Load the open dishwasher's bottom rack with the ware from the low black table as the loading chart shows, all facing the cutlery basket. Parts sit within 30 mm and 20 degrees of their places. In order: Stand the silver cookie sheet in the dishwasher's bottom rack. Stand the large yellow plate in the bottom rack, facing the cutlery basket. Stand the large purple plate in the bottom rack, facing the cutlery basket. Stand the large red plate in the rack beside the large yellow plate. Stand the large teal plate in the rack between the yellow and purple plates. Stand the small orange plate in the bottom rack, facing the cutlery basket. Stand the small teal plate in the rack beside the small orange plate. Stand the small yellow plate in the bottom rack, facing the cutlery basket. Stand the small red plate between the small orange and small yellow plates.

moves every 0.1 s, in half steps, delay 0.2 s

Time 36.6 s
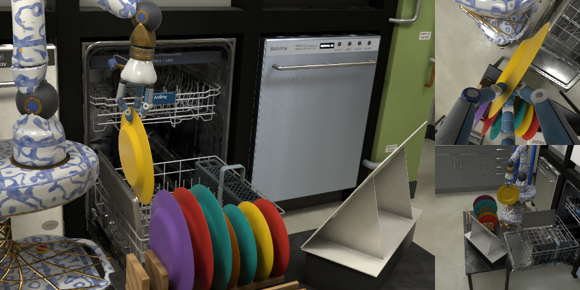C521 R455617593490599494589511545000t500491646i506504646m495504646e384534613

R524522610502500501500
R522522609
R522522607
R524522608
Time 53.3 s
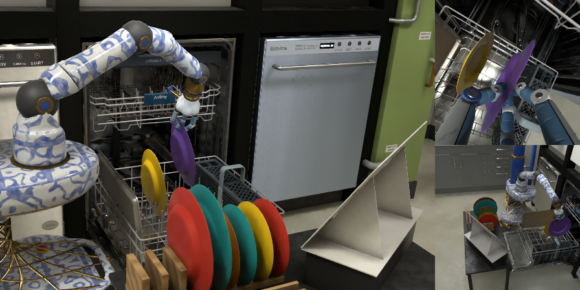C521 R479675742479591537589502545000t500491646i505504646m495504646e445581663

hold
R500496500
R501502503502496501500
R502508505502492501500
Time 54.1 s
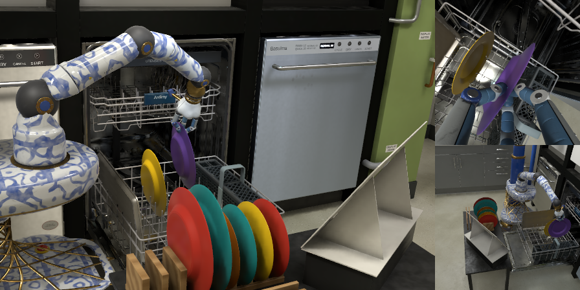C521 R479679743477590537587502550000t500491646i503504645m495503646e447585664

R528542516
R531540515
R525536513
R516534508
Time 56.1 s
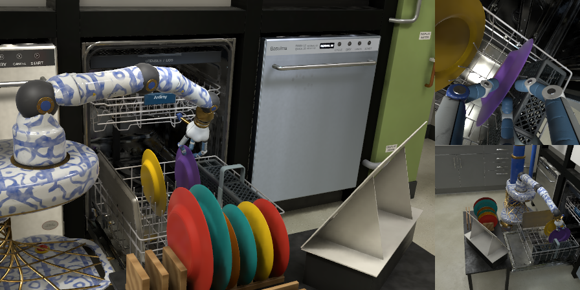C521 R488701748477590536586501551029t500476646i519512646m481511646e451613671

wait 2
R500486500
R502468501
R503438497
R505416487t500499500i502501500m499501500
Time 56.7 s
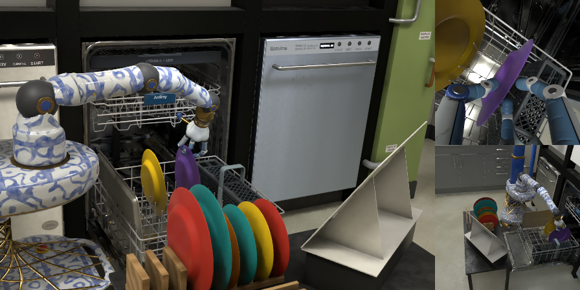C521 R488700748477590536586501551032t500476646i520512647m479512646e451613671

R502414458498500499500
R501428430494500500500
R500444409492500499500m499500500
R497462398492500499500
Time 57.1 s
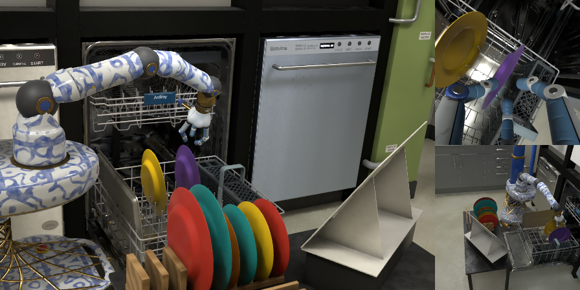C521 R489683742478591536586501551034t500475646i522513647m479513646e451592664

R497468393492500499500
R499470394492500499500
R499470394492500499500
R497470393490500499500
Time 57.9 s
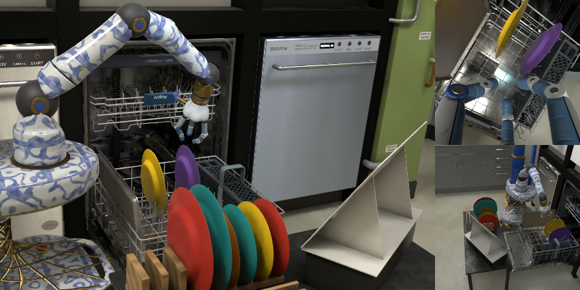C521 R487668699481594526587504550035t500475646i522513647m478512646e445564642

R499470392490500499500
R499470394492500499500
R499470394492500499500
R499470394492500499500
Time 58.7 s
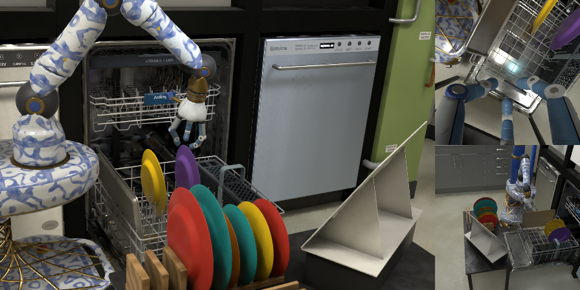C521 R486655653484597517587506548035t500475646i522513647m478512646e432548623

R499470394492500499500
R500470394492500499500
R499470394490500499500
R498470396490500499500
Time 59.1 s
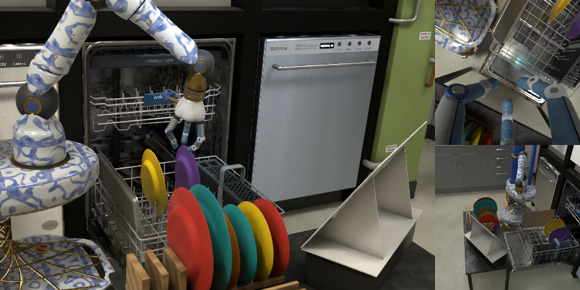C521 R485648629485598511588508547035t500475646i522513647m478512646e426544617

R498470396492500497500
R500470396492500497500
R500470396492500499500
R500470396492502499500
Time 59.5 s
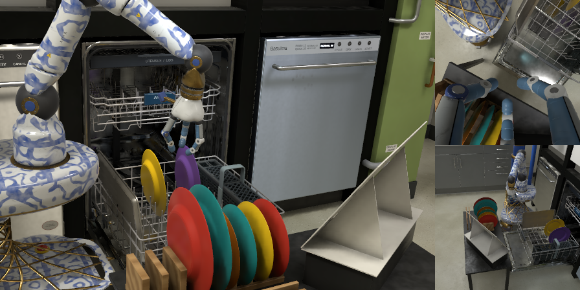C521 R485642606487599505588509547035t500475646i522513647m478512646e422542612

R500472394491502497500
R505476394492500497500
R511482394494500500500
R518488394494500500500
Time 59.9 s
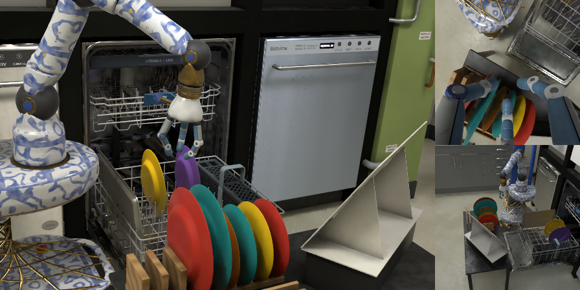C521 R484635582489599500589510545035t500475646i522513647m478512646e421542607

R526494395494500498500
R531500397494500498500
R536506402
R536508413
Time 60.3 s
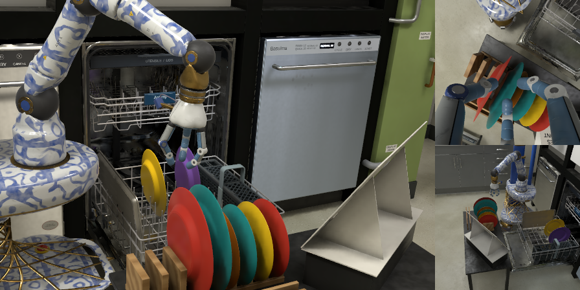C521 R488632559489599496589512545035t500475646i522513647m478512646e427546599

R530508438
R521506463
R512504483
hold
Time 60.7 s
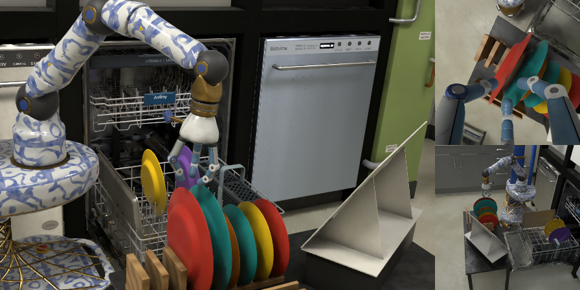C521 R495633540489599495589512545035t500475646i522513647m478512646e437556590

hold
hold
R497508501
R497518501t500502500i497498500m502499500
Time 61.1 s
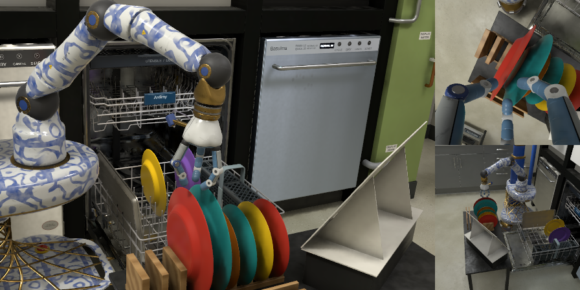C521 R496634538489599495589512545035t500475646i522513647m478512646e438558588

R496530501t500504500i495497500m504498500
R494536498
R492534497t500504500i495497500m504498500
R492528497t500504500i495497500m504498500
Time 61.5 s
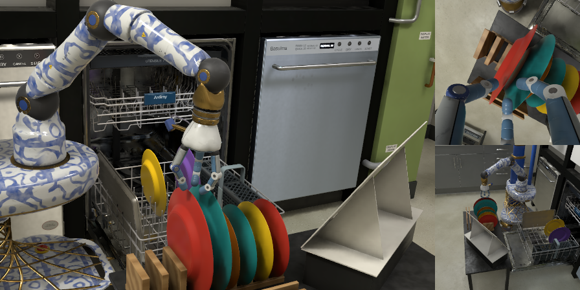C521 R496638538489599494589512545031t500477646i520512647m479512646e438558588

R492524497t500504500i495497500m504498500
R494518498t500504500i495497499m504498500
R496510499t500504500i495497499m504498500e496500492
Rt500504500i495497500m504497500
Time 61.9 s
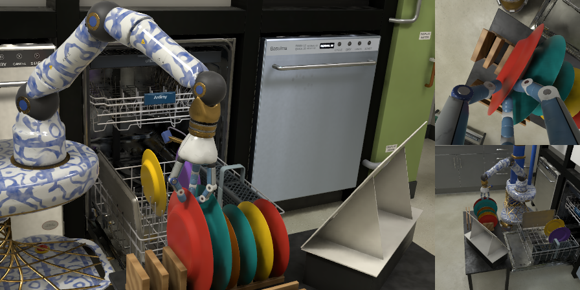C521 R494645537489599494589512545019t500482646i514508647m484509647e439558588

Rt500504500m504497500
Rt500504500i496498500m504497500
Rt500504501i495497500m505498500
Rt500499500i495497500m505498500
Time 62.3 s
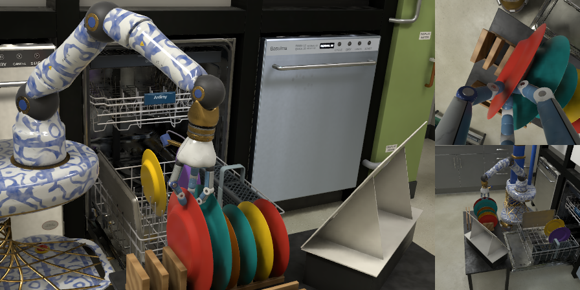C521 R494646537489599494589512545009t500487646i509505647m488506647e438558587

Rm505497500
Rt500505498i495497497m504497498
Rt500512495i487493491m511493492
Rt500518492i480489485m519490486
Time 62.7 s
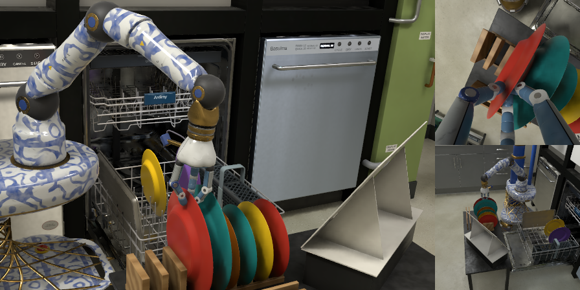C521 R494646537489599494589512545003t500487647i506504648m492504648e438558587

R500498500t500519490i478487483m521488484
R500490500
R500476500
R499450502
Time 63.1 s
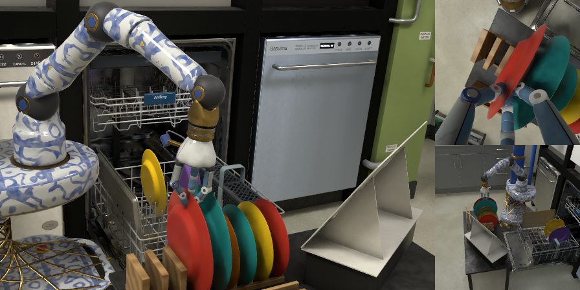C521 R494646537489599494589512545000t500491646i505504647m494504646e438558587

R498430506
R492412518
R484406535
R470420557
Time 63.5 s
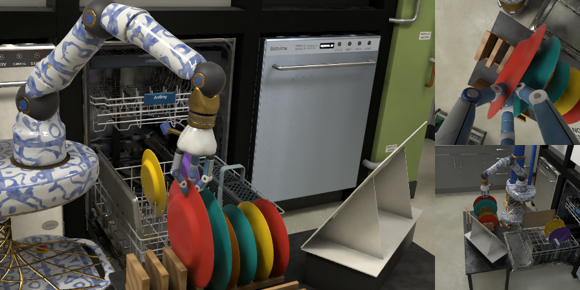C521 R493637538489599494589512545000t500491646i505504647m494504646e436556588

R461446576
R455470588
R452486598
R452496602
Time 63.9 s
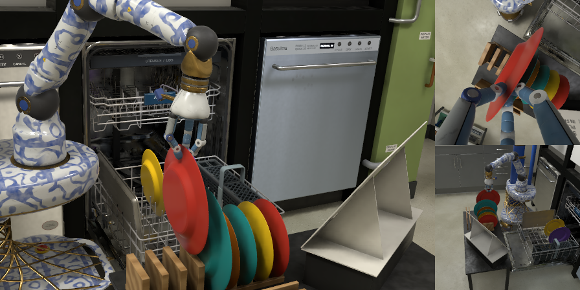C521 R488621549490599494589512545000t500491646i505504647m494504646e426546596

R456502603
R460508603
R464512604
R468516605
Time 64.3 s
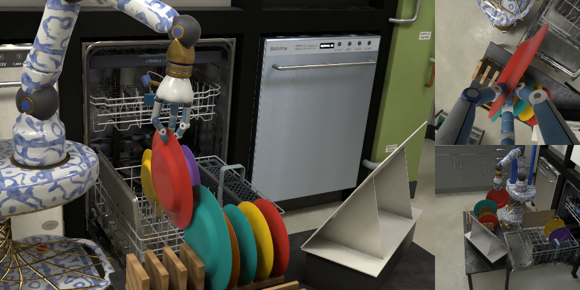C521 R478620571490599494589512545000t500491646i505504647m494504646e412538607

R470522606
R473526603
R476528602
R477528602
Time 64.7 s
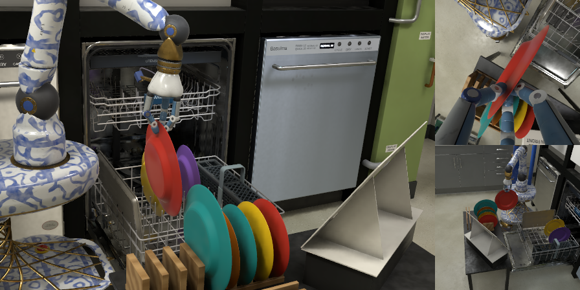C521 R471625593490599494589512545000t500491646i505504647m494504646e402535613

R477528602
R477528602
R477528602
R479528603
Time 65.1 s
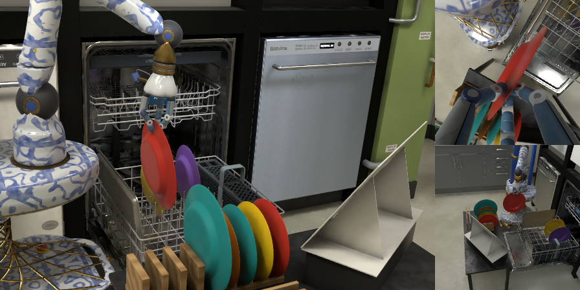C521 R466632616490599494589512545000t500491646i505504647m494504646e399535616

R479528603
R478528600
R478528600
R477530602
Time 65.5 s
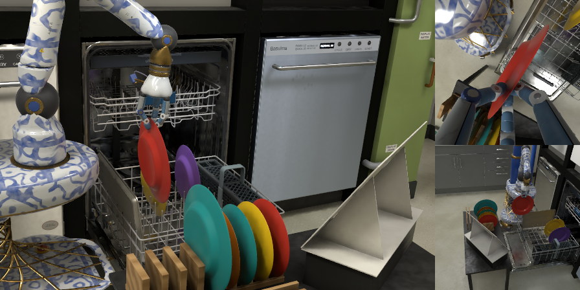C521 R461638639490599494589512545000t500491646i505504647m494504646e401535620

R477530602
R477530602
R477530602
R476532602
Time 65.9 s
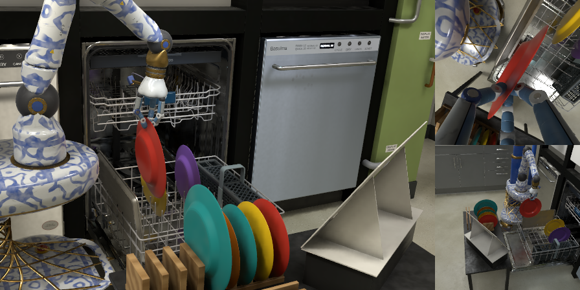C521 R457646661490599494589512545000t500491646i505504647m494504646e408537626

R472536600
R469538597e541532552
R467538595
R466540594
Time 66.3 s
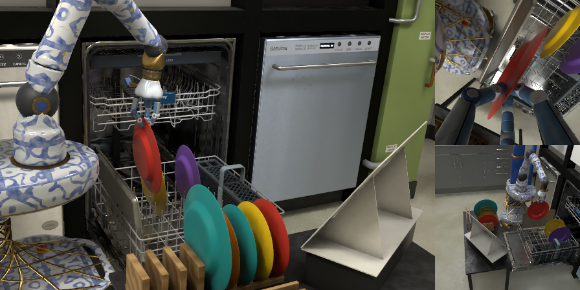C521 R451654683490599494589512545000t500491646i505504647m494504646e417542636

R462544593
R460546590
R462544584500500500500
R466540575
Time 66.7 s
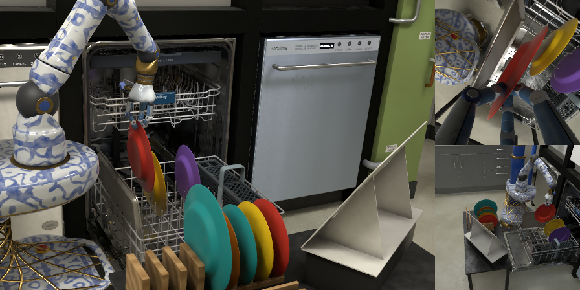C521 R443663704490599494589512545000t500491646i505504647m494504646e424550649

R470534562
R479522542
R490510524
R494502511
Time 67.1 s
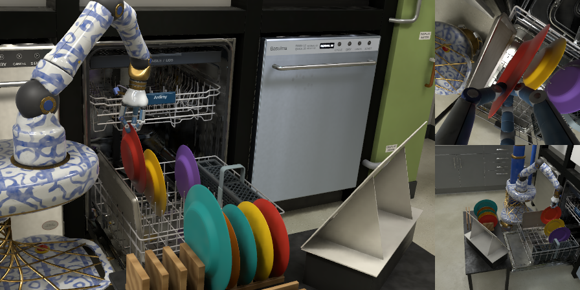C521 R436673720490599493589512545000t500491646i505504647m494504646e425560663

hold
hold
hold
hold
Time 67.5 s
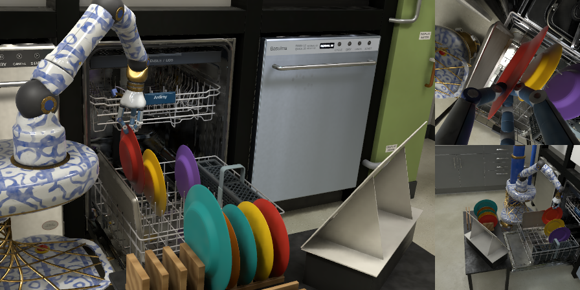C521 R434675724490599494589512545000t500491646i505504647m494504646e424562666

R503504503
R504514506
R506528506
R506540506
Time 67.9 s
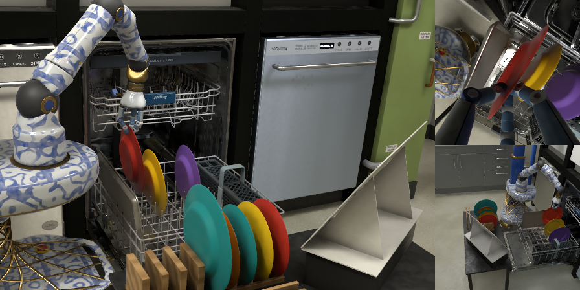C521 R434675724490599494589512545000t500491646i505504647m494504646e425562666

R512544508
R518542510
R520540509502498501500
R518538508
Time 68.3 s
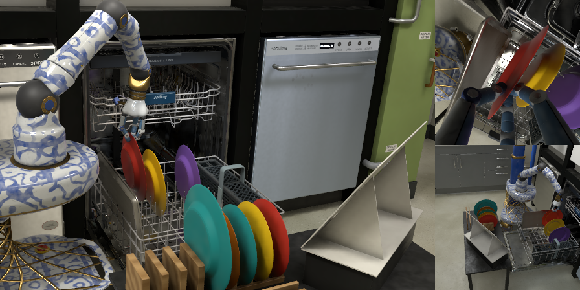C521 R436684725490599494589512545000t500491646i505504647m494504646e427568670

R513534506
R507532504
R504530501
R502526501
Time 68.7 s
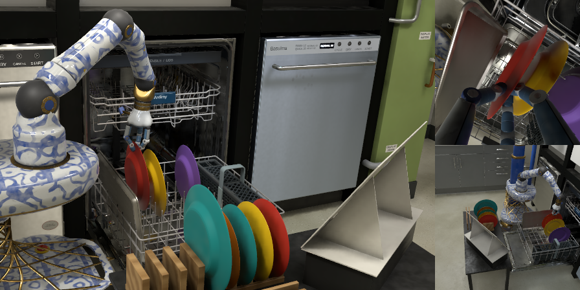C521 R440694727489599494588512546000t500491646i505504647m494504646e431575674

R500522500
R500518500t500516490i479487484m520488485
R501510498t500509493i487492489m512493490
Rt500496498i503501497m497501497
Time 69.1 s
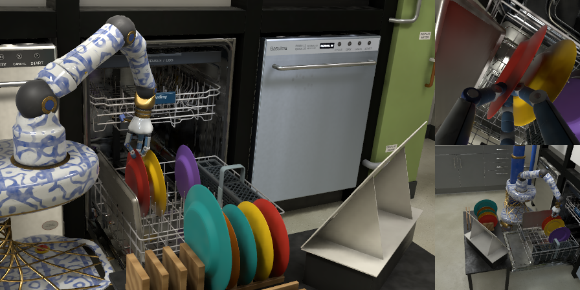C521 R440700728489599494588512546000t500491646i505504647m494504646e432580676

Rt500487500i515507500m487507500
Rt500486501i516508501m486508502
R500498500t500489501
Rt500496501
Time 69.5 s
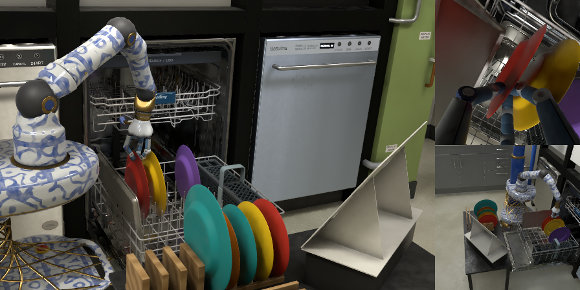C521 R440702728489599495588512546007t500485645i508505645m491505644e432581676

hold
Rt500501500m499501500
hold
hold
R500486500
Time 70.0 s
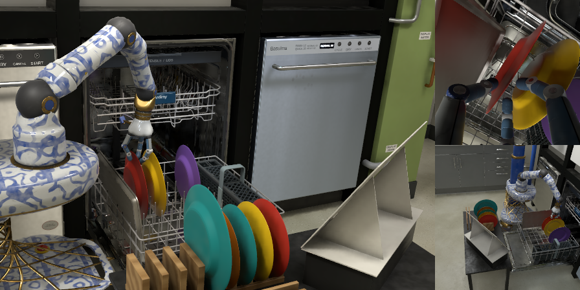C521 R440702728489599495588512546032t500476647i521512647m479512647e432581676

R502468501
R506440496
R508420488t500499500i501501500m499501500e495448465
R515416463e499438449
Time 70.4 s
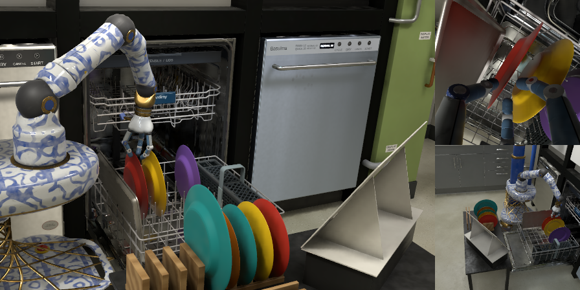C521 R441697728489599495588512546032t500476647i521512647m479512647e431579675

R523426438e501436437
R531444417e503440431
R533460405e503448431
R534466402e501452430
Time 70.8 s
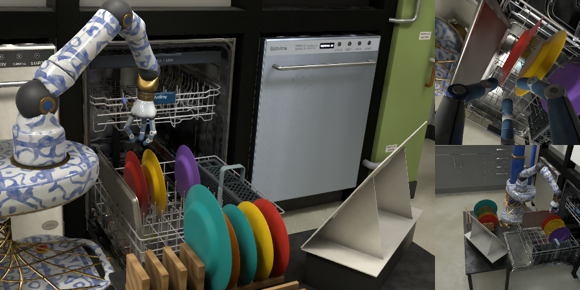C521 R445680718490599495588511546034t500475647i522513647m478513647e431566665

R534466402500502500500
R534466402
R532468401499500502500
R534468402
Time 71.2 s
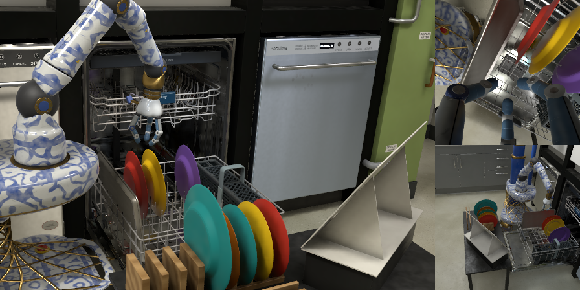C521 R452672696490599496589511545034t500475647i522513647m478513647e430554649

R534468402
R534468402
R534468402
R533466404499500502500
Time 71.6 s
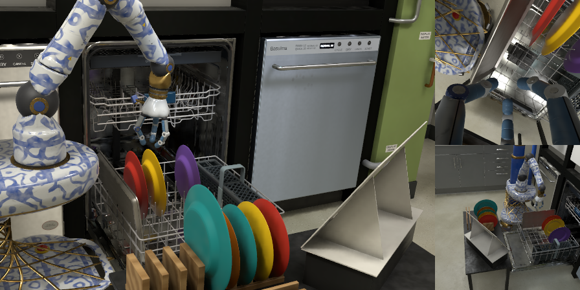C521 R459665674489599496588511545034t500475647i522513647m478513647e427547635

R534466402
R533468404500500500500
R533468404
R534468402
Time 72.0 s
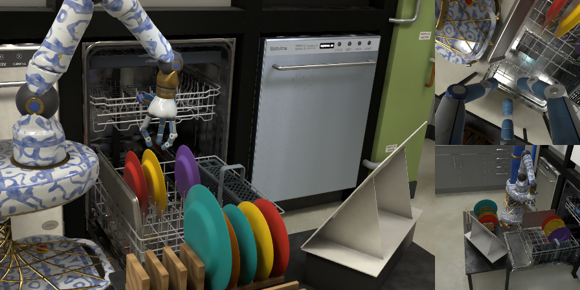C521 R466658653488599497588512545034t500475647i522513647m478513647e421542624

R534468402499502502500
R534468402
R533468404
R533466404
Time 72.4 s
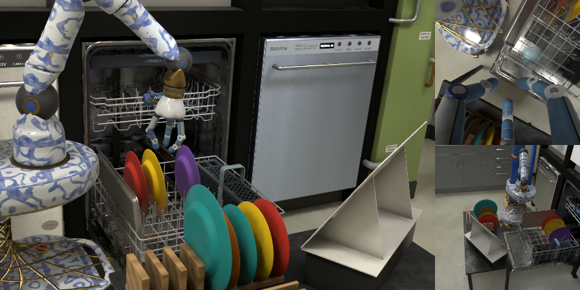C521 R473651631488599498589512545034t500475647i522513647m478513647e417540617

R534468402500500500500
R534468402
R533468404
R533468404
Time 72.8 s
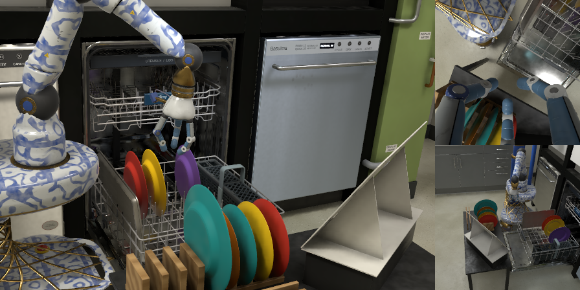C521 R480643609488599499589512545034t500475647i522513647m478513647e417540612

R534468402500500500500e521514463
R535472400
R536476402
R540480404
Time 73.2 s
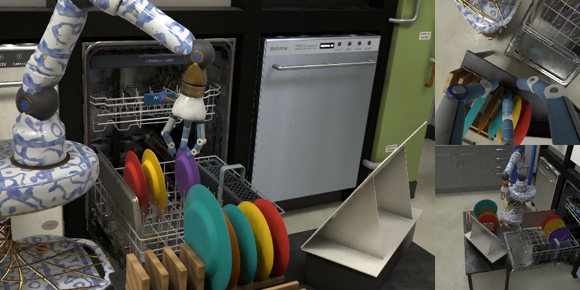C521 R487636587487599499589512545034t500475647i522513647m478513647e421542605

R541486400
R543494401500500500500
R545500401
R545506407
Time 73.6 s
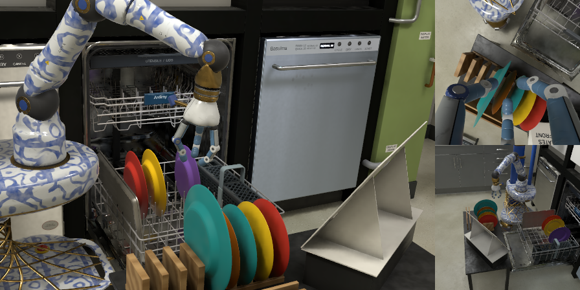C521 R495632565487599499589512545034t500475647i522513647m478513647e429548596

R541508419
R531508441
R519506462
R508504484
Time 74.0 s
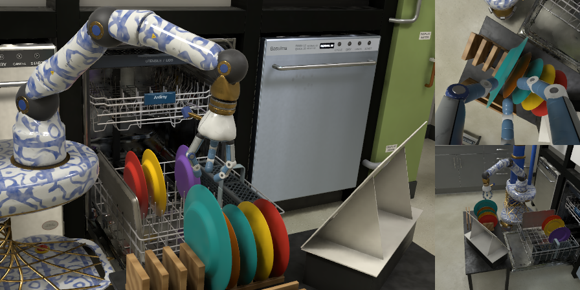C521 R504633546487599500589512545034t500475647i522513647m478513647e440561585

R504502495
hold
hold
R499508502
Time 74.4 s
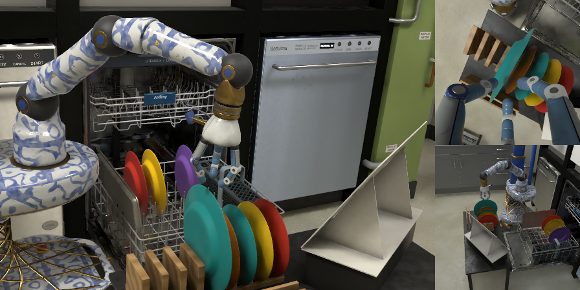C521 R506634543487599499589512545034t500475647i522513647m478513647e443566582

R497518501t500503500i497499500m503498500
R496528499t500505500i496497500m505497500
R494534498t500505500i496497500
R494534498t500505500i496497500m505497500
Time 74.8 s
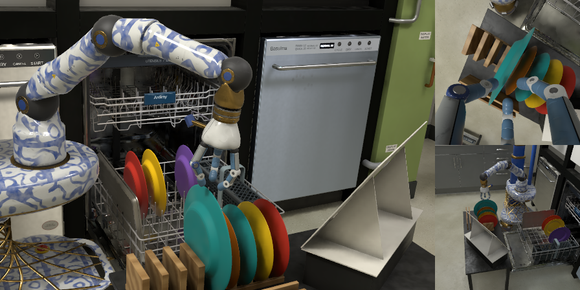C521 R506637543487599499589512545032t500477647i521512647m479512647e443565582

R495528496t500505500i495498500m505497500
R495524496t500505500i495498500m505497500
R494518498t500505500i495497500m505497500
R496510501t500505500i495497500m505497500
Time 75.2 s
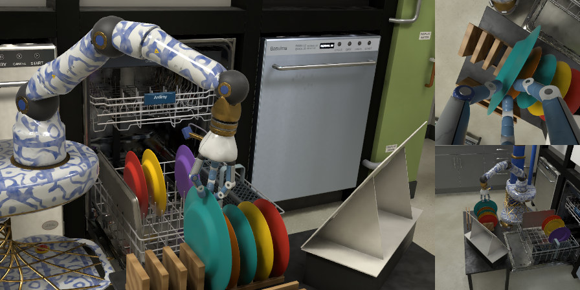C521 R505644542487599499589512545019t500483647i516509647m485509647e443566581

Rt500505500i495497500m505497500
Rt500505500i495497500m505497500
Rt500501500i495497500m506496499
Ri495497499
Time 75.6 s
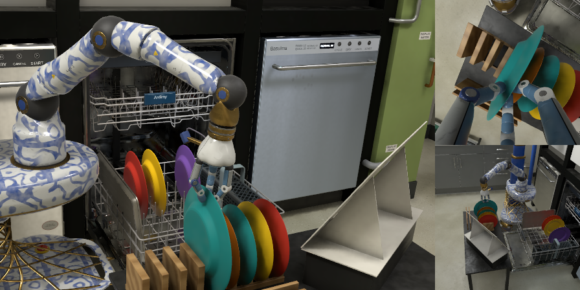C521 R504646542487599499589512545006t500489647i510506647m491506647e442566581

Rt500505498i495497497m505496497
Rt500512494i488493491m512492491
Rt500518490i481489486m520488485
Rt500519489i480488484m521487483
hold
